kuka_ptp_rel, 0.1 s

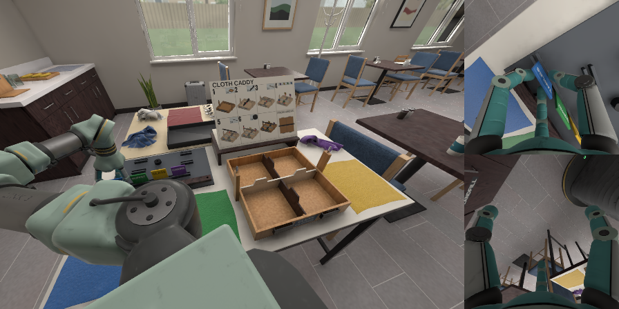R joints -3 126 5 120 -83 88 92, 334 -406 241, 0 0 -100, 0 100 0, 142, tips 0 -82 147, 71 41 147, -71 41 147. L joints 90 146 -97 103 -136 109 -2, -109 670 57, -20 5 -98, 27 96 0, 26, tips 0 21 146, 18 -11 147, -19 -10 147. Torso joints 351. Base. Head 58 40. Camera 66 73 546, 41 65 -64, 85 -53 0

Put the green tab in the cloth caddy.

L: GRIP(24.4)
L: SET_thumb({thumb_x 0.0, thumb_y -2.0, thumb_z 0.0})
L: SET_index({index_x -2.0, index_y 0.9, index_z 0.0})
L: SET_middle({middle_x 1.6, middle_y 1.0, middle_z 0.0})
